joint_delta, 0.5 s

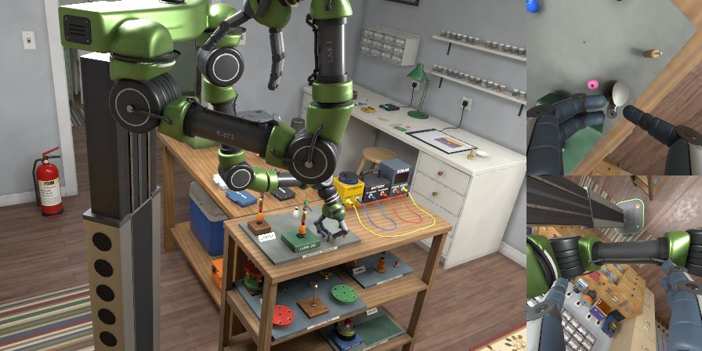R joints 0 77 113 0 109 1, 307 -206 1678, -37 -2 -93, 93 -1 -37, 126, tips 0 -75 145, 12 74 147, -12 74 147. L joints 39 6 80 35 -64 116, 484 475 905, 0 0 -100, 96 -26 0, 21, tips 0 19 129, 12 -18 130, -12 -18 130. Torso joints 821. Base. Camera 586 -1089 1884, -22 87 -44, 96 28 8

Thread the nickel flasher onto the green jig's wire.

Rt500500500 L500500500500500499487t500493500i500507500m500507500 B500500500
